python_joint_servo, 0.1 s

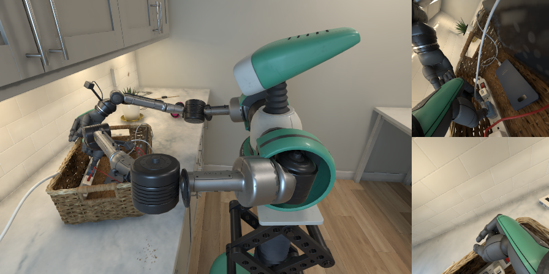R joints 80 21 -48 57 62 -58 76, 747 -69 1086, 19 82 -54, 87 -39 -30, 0, tips 15 37 124, 16 56 126, 6 44 74, -10 40 66, -22 39 59. L joints 102 20 -97 70 94 -41 -31, 660 -21 1008, 41 7 -91, -29 96 -6, 2, tips 15 -35 124, 16 -59 125, 7 -45 62, -10 -43 56, -22 -42 51. Torso joints 257. Base. Camera 202 648 1494, 6 -88 -47, -100 -7 1
right.servo_j([1.391, 0.359, -0.831, 1.002, 1.086, -1.006, 1.322])
right.gripper.move(0.000)
right.move_thumb(0.015, 0.037, 0.124)
right.move_index(0.016, 0.056, 0.126)
right.move_middle(0.006, 0.044, 0.074)
right.move_ring(-0.010, 0.040, 0.066)
right.move_little(-0.022, 0.039, 0.059)
left.servo_j([1.779, 0.357, -1.699, 1.214, 1.642, -0.711, -0.542])
left.gripper.move(0.002)
left.move_thumb(0.015, -0.035, 0.124)
left.move_index(0.016, -0.059, 0.125)
left.move_middle(0.007, -0.045, 0.062)
left.move_ring(-0.010, -0.043, 0.056)
left.move_little(-0.022, -0.042, 0.051)
torso.move(0.257)
base.move(0.000, 0.000, 0.000)

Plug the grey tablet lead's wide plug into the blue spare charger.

right.servo_j([1.392, 0.357, -0.831, 0.999, 1.086, -1.005, 1.321])
right.move_thumb(0.015, 0.037, 0.125)
right.move_index(0.017, 0.057, 0.125)
right.move_middle(0.006, 0.044, 0.075)
right.move_little(-0.021, 0.039, 0.059)
left.servo_j([1.777, 0.355, -1.698, 1.208, 1.645, -0.712, -0.546])
left.gripper.move(0.000)
left.move_thumb(0.019, -0.063, 0.112)
left.move_index(0.021, -0.031, 0.111)
left.move_ring(-0.010, -0.044, 0.055)
left.move_little(-0.021, -0.042, 0.051)
